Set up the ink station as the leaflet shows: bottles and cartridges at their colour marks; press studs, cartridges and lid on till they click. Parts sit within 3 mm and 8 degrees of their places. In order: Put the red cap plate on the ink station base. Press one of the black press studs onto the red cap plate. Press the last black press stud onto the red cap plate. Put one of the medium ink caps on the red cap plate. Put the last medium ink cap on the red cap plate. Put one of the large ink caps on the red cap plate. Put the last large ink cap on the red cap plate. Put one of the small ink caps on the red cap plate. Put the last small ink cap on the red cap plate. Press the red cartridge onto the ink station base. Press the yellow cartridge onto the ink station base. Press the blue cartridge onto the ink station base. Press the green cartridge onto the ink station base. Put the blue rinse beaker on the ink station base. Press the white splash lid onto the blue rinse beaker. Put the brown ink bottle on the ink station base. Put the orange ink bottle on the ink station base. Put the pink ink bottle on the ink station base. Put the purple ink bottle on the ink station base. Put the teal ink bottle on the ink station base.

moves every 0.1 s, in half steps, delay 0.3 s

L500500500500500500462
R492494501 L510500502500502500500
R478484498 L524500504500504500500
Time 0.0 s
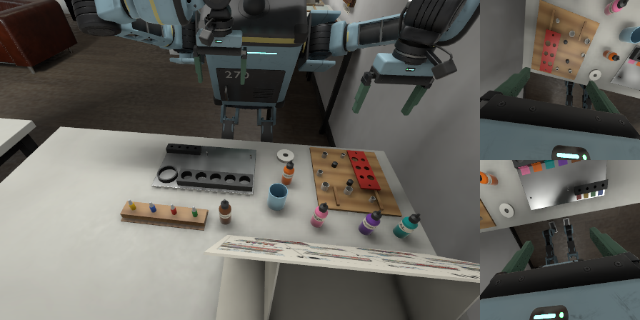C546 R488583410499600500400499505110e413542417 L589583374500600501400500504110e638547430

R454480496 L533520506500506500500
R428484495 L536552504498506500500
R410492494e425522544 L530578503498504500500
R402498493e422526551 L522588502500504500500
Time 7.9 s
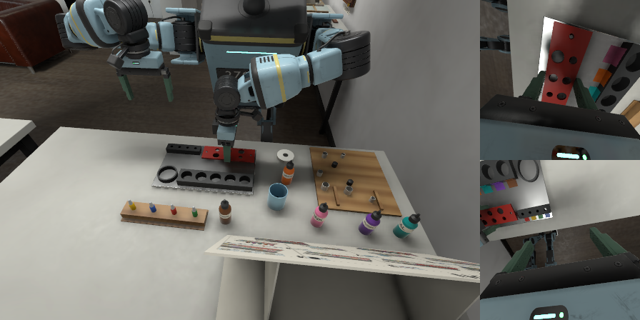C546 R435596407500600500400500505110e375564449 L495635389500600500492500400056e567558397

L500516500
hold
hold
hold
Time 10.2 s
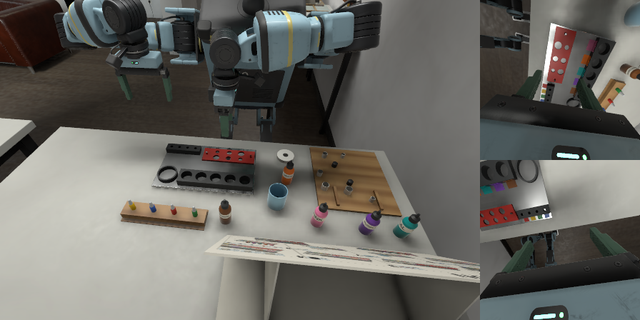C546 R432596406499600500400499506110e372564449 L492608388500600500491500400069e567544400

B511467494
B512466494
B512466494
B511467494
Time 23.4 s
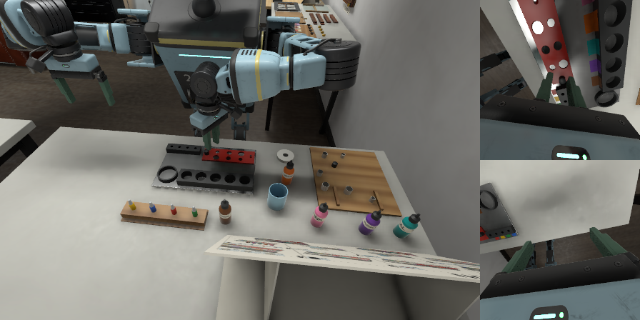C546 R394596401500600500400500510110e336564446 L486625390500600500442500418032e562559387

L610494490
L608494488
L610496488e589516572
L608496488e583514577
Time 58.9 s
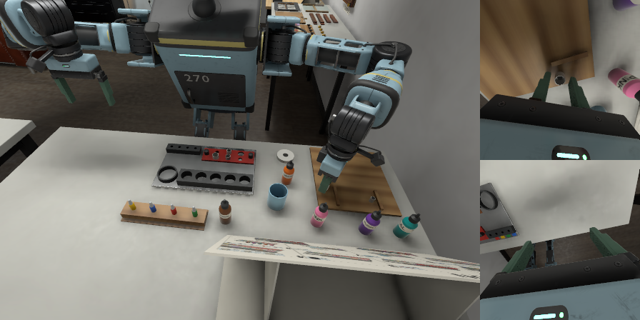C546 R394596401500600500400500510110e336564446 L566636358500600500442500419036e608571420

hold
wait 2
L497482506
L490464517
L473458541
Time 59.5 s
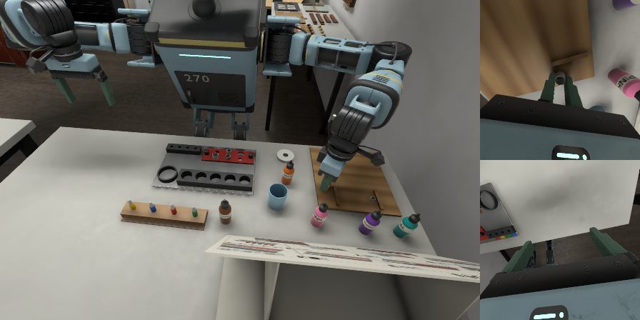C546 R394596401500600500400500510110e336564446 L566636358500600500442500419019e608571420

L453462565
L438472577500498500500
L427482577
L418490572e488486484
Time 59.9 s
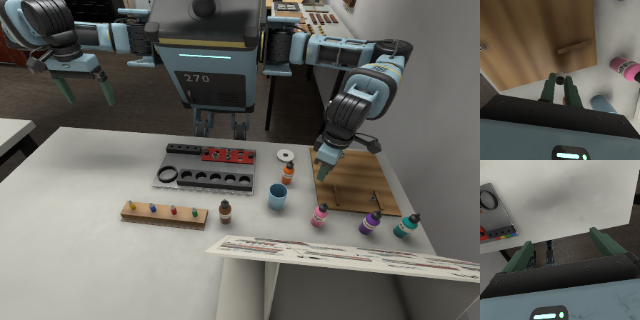C546 R394596401500600500400500510110e336564446 L560628366500600500442500419019e610570423

L411496565e480480469
L406500556
L401500550
L396502539
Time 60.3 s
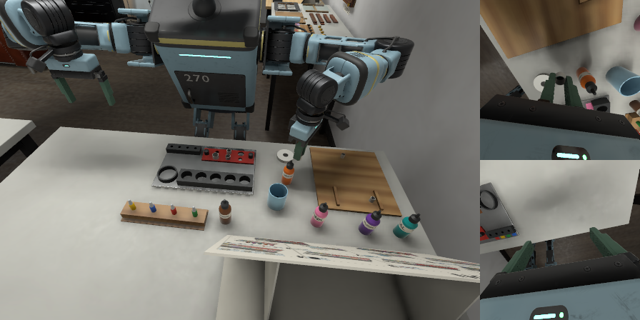C546 R394596401500600500400500510110e336564446 L541625383500600499442500418019e608567421

L395508531e423482422
L394512521e413484422
L401518513e412492430
L427526507e432504449
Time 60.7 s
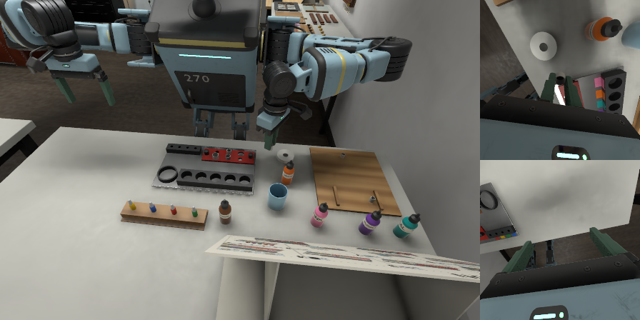C546 R394596401500600500400499510110e336564446 L521626390501600500442500418019e595564406

L456526500e458510468
L480520499e481508488
hold
hold
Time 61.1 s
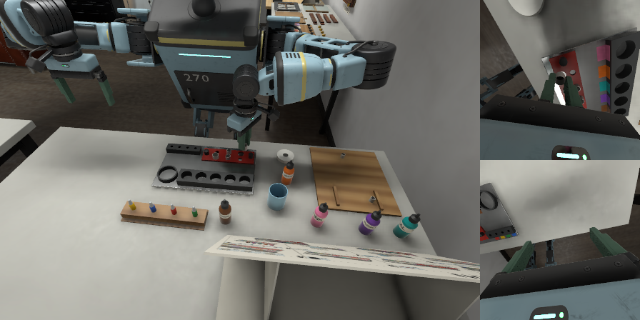C546 R394596401500600500400500510110e336563446 L505631392501600500442500418019e580564394

hold
L500510500
L500518500
L500522500
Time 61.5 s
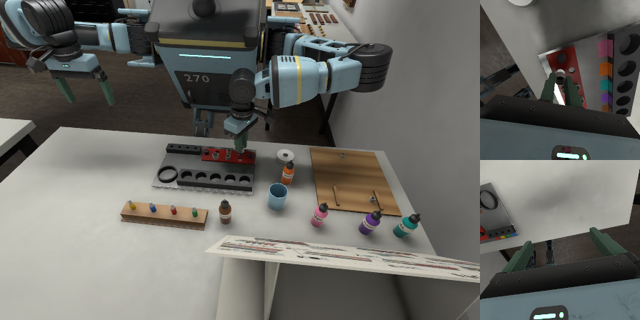C546 R394596401500600500400500510110e336564446 L504631392500600500442500418019e580564394

L500520500
hold
hold
L500502500500498500510
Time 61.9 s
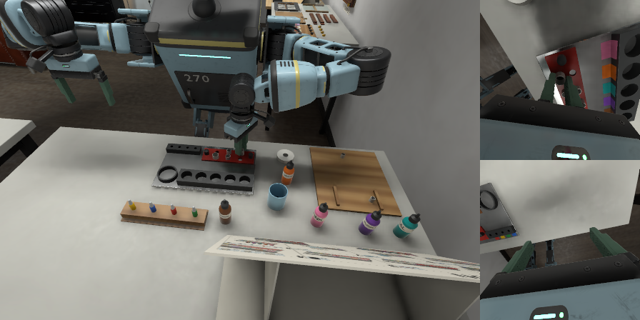C546 R394596401500600500400500510110e336564446 L504636392500600500442500418019e579566393

L500502500500498500507
hold
hold
hold
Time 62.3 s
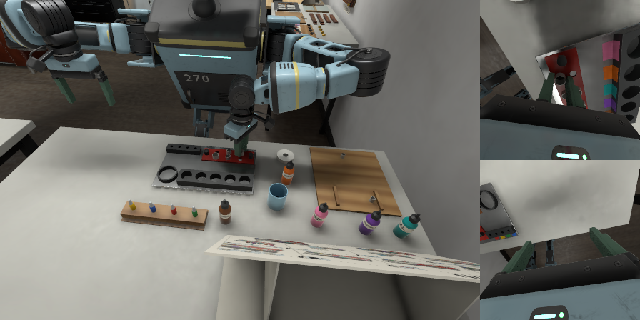C546 R394596401500600500400500510110e336564446 L504636392500600500443500418026e579566393

hold
L500486500
L504470501500502500500
L518456500500506500500
L538450499500508500503
L567454499500514500500e564480551
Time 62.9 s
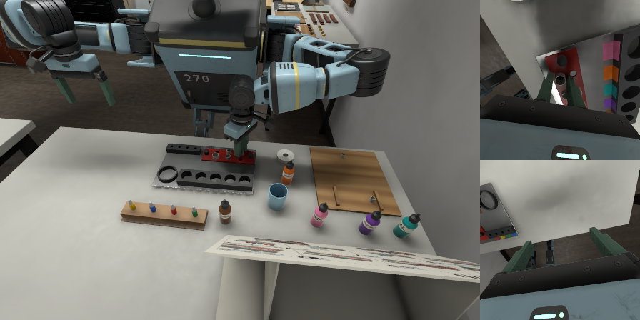C546 R394596401500600500400500510110e336564446 L505634392500600500443500418026e580565394

L589464499500520500500e580494567
L599476499500524500500e585508578
L603482497500526500500e580514585
L605490499502524498500
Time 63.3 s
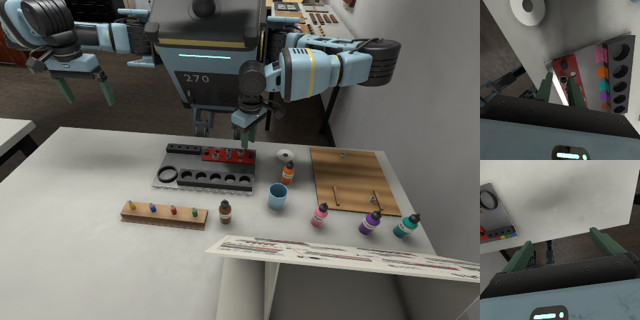C546 R394596401500600500400500510110e336564446 L515625392500600500436500423029e593562404

L603492499500524498500
L603496499500526498500
L605496497500526498500
L605498497500524498500
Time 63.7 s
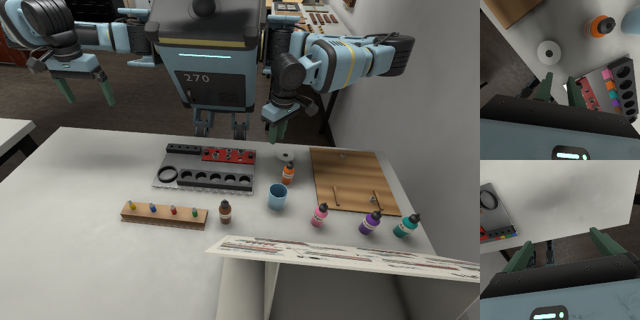C546 R394596401500600500400500510110e336564446 L540621391499600500422499438029e610567423

L605500499500524498500
L603502499500526498500
L603506499500526498500
L601510499500524498500
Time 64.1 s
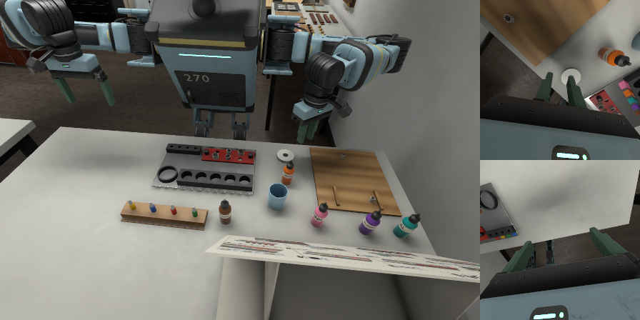C546 R394596401500600500400500510110e336564446 L559620391500600500413500451029e618573443

L593514498500522498500e507520555
L569518499500516498500e501518536
L544520500500510500500e499512522
L520514499e498506512
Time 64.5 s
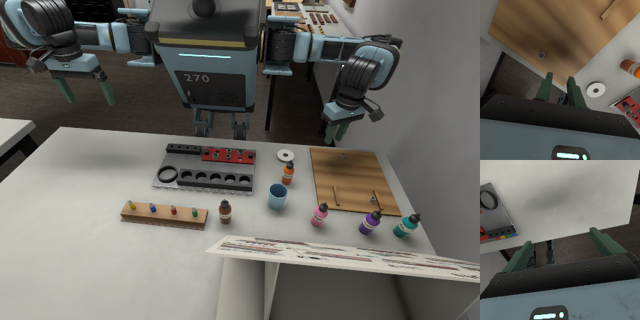C546 R394596401500600500400500510110e336564446 L581622391500600500405500468029e621577457

L506506499
hold
hold
L498514500
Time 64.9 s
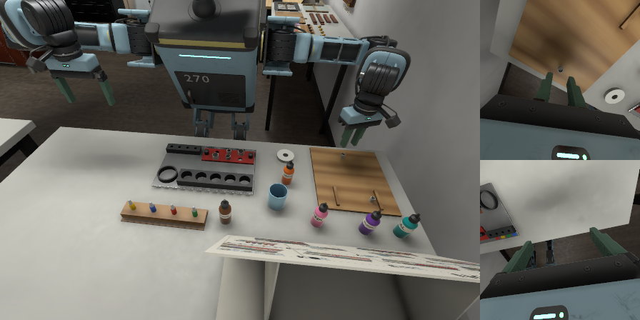C546 R394596401500600500400500510110e336564446 L589625391499600500403499474029e621579460

L498528500
L498538500500502500500
L498538500
L498534500
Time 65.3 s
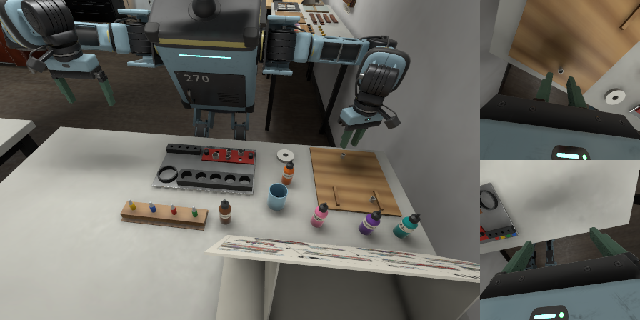C546 R394596401500600500400500510110e336564446 L589627391500600500403500474029e621579460

L498526500
L500516500
L500504500
hold
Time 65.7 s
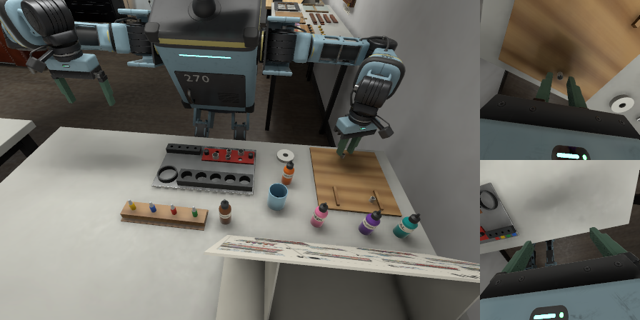C546 R394596401500600500400500510110e336564446 L589635391500600500403500475029e621579460

L500498500500500500472
L500500500
hold
hold
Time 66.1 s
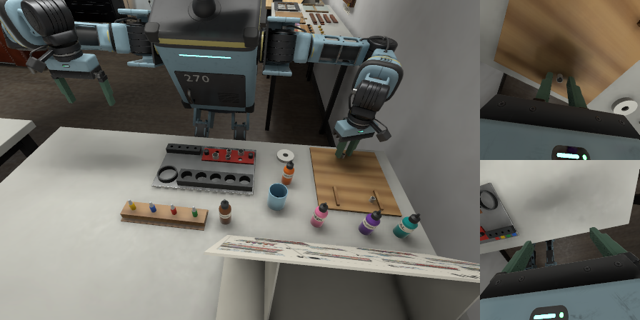C546 R394596401500600500400500510110e336564446 L589636391500600500403500475028e621579460

hold
hold
L494482499
L480464499
L450460498500502500500
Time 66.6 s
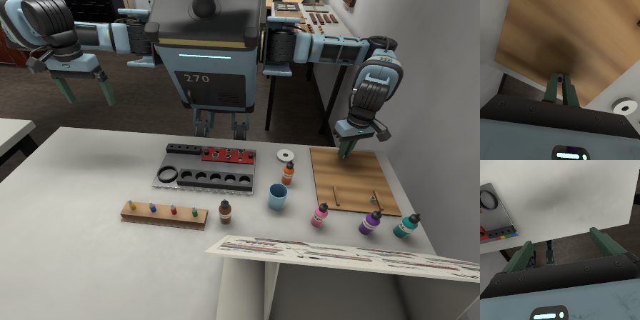C546 R394596401500600500400500510110e336564446 L589636391500600500403500475011e621579460

L420464494500504500500
L400474493500506500500
L392484492500506500500
L392490494500506500500e477474410
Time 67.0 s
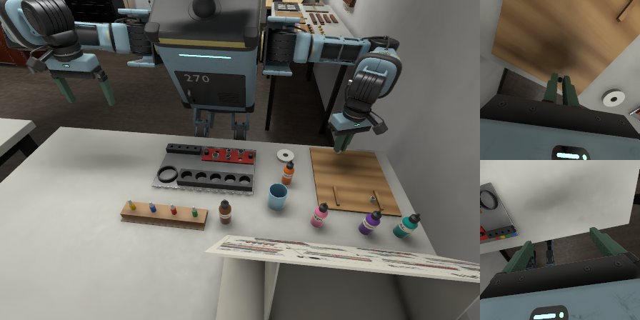C546 R394596401500600500400500510110e336564446 L576628390500600500403500477011e621577454

Re500500502 L392494494500506502500e469468409
L392496492500506502500e460464406
L390498492500506502500
L390500494500506502500
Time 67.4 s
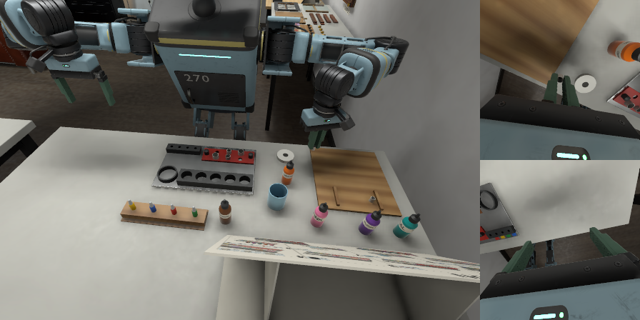C546 R394596401500600500400500510110e336564446 L556626389501600500402501481011e616572435

L392502494500506500500
L390504492500508500500
L390508492500508502500e418480415
L394512494500506502500e415482424
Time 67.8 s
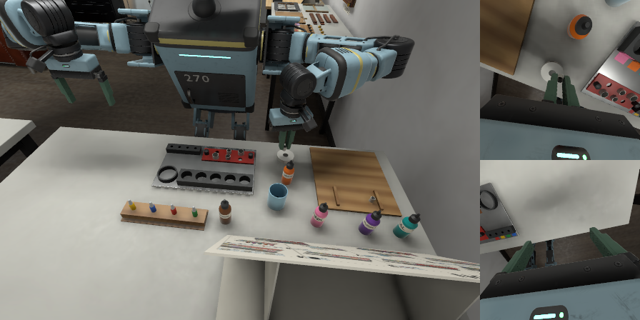C546 R394596401500600500400499510110e336564446 L532626387501600500401501485011e603566414

L404516494500504502500
L428524497500504502500
L454526496
L480518497
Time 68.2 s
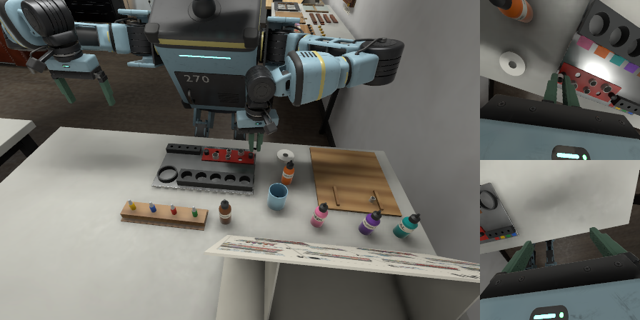C546 R394596401500600500400500510110e336564446 L510628386501600500401501490011e585563397

hold
hold
hold
L500510502
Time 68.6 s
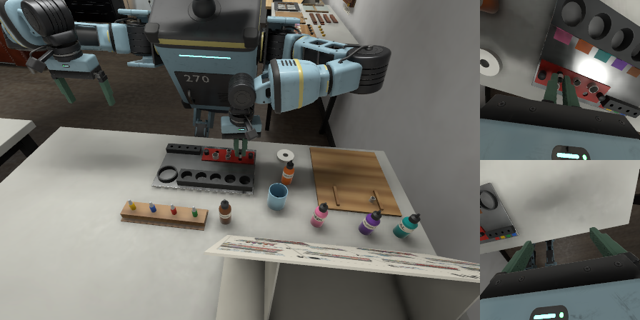C546 R394596401500600500400500510110e336564446 L504632385500600500400500491011e579565393

L500518502
L500522502
L500518500
L500512500
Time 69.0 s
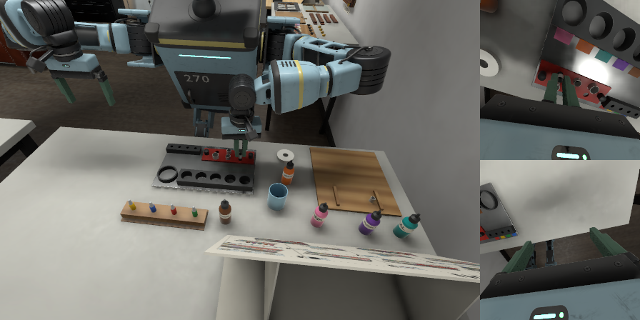C546 R394596401500600500400500510110e336564446 L504634385500600500400500491011e579566393

hold
hold
L500502500500502500510
L500502500500502500507
L500502500500500500500
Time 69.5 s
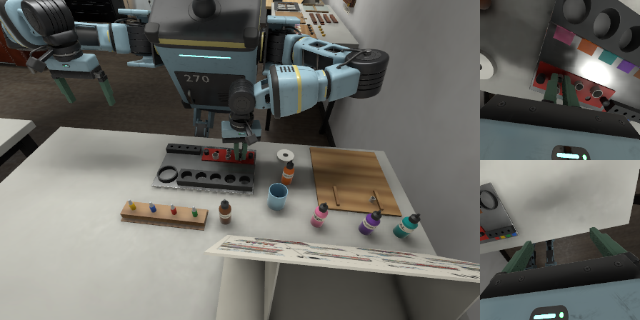C546 R394596401500600500400500510110e336564446 L504636385500600500400500491011e579567393

hold
hold
hold
L500490500
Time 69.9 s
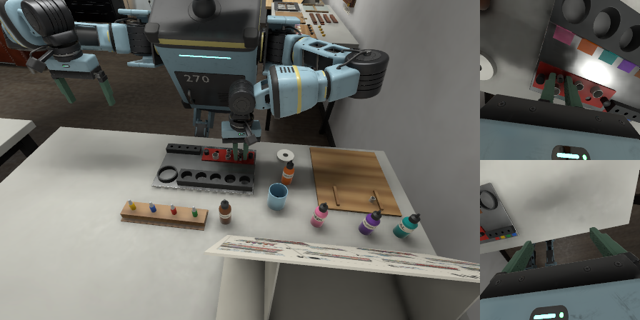C546 R394596401500600500400500510110e336564446 L504636386500600500400500491018e579567393

L504478499
L518460498500492500500
Re500500500 L540450499500484500510e539470529
L569452495500474500500
L590462491500468500500
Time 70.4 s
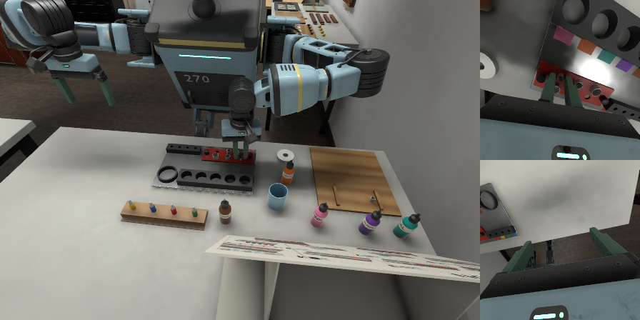C546 R394596401500600500400500510110e336564446 L505633385500600500400500491018e581565394

L598474489502464500500
L597482486502462500500
L595488482500462498500e560506566
L594490478500462498500
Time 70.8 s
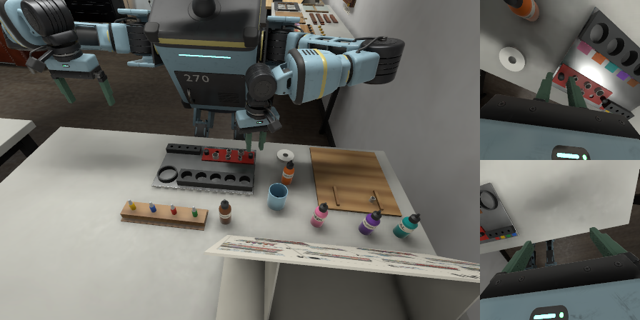C546 R394596401500600500400500510110e336564446 L523623384500600500406499467028e596563406

L592492474500462498500
L591496469500462498500
L589496465498462500500
L587496463500462500500
